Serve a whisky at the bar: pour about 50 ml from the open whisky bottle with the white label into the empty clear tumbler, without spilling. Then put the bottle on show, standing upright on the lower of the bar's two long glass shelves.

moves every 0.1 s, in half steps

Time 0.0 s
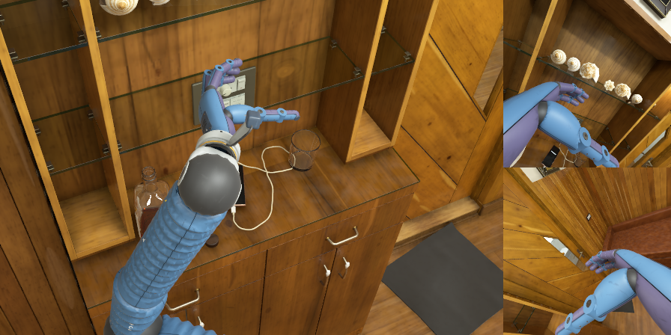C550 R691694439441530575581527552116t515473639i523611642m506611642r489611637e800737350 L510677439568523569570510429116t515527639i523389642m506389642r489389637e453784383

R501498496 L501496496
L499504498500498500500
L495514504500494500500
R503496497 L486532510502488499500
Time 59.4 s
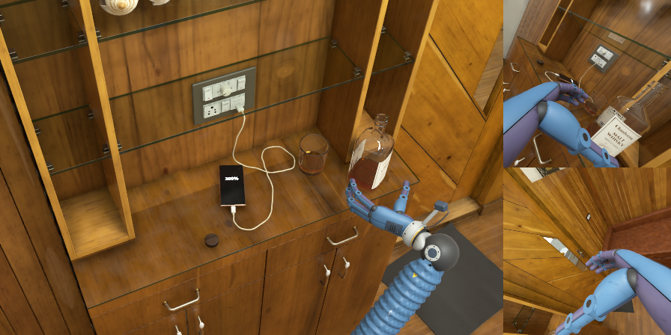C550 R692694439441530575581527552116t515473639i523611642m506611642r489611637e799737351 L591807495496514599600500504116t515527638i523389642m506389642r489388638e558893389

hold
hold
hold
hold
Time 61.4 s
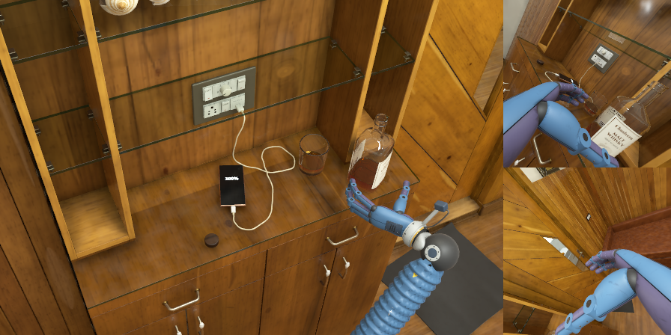C550 R692694439441530575581527552116t515473639i523611642m506611642r489611637e799737351 L591807495496514599600500504116t515527638i523389642m506389642r489388638e558893389

hold
hold
hold
hold
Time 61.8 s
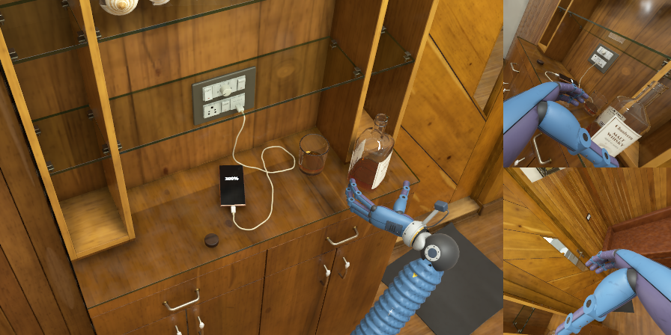C550 R692694439441530575581527552116t515473639i523611642m506611642r489611637e799737351 L591807495496514599600500504116t515527638i523389642m506389642r489388638e558893389

L495500512
L493500527
L493502546e498490521
L493504560e498486528
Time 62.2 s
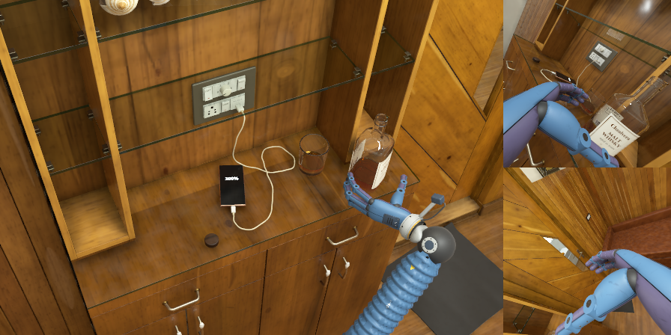C550 R692694439441530575581527552116t515473639i523611642m506611642r489611637e799737351 L590808501496514599600500504116t515527638i523389642m506389642r489388638e558892391

L492506567e500486529
L494506564e503486526
L495506556e505488524
L496504545e504488520
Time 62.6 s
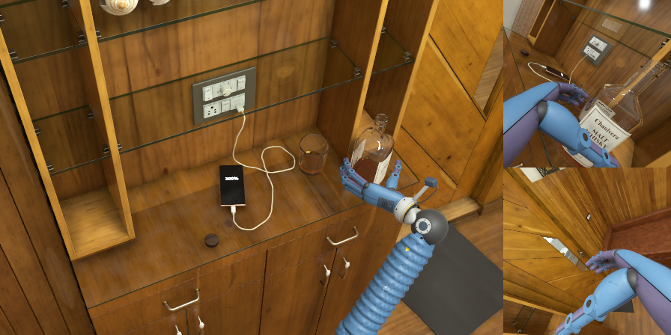C550 R692694439441530575581527552116t515473639i523611642m506611642r489611637e799737351 L589810515496514599600500504116t515527639i523389642m506389642r489388638e558889397

L497502532e503492516
L497498524e504492513
L498500513
hold
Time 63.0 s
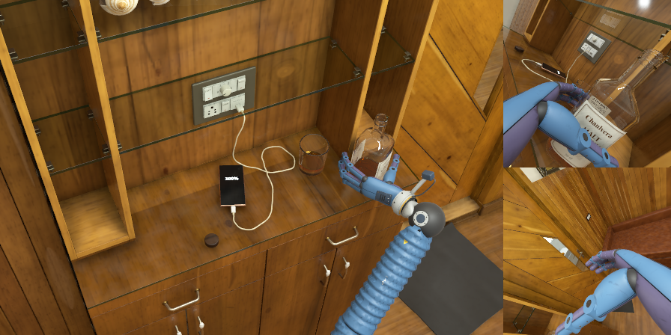C550 R692694439441530575581527552116t515473639i523611642m506611642r489611637e799737351 L589811520496514599600500504116t515527638i523389642m506389642r489388638e559888400

hold
Lt500491503i500502500m500502500r500502500
Lt500487503i500505500m500505500r500505500
Li500505500
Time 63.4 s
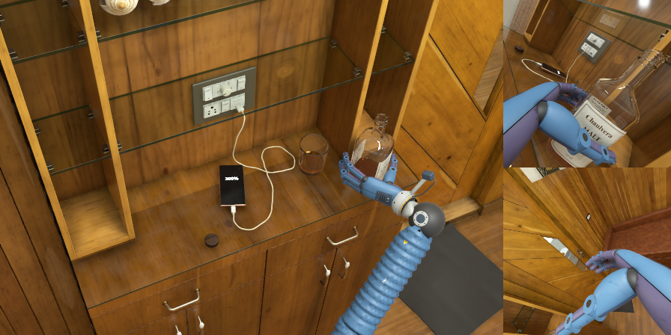C550 R692694439441530575581527552116t515473639i523611642m506611642r489611637e799737351 L589811520496514599600500504109t515516641i523393642m506392642r489392638e559888400

Lt500495500i500505500m500505500r500505500
Lt500497502i500505500m500505500r500505500
Lt500497501i500505500m500505500r500505500
Lt500496499i500505500m500505500r500505500
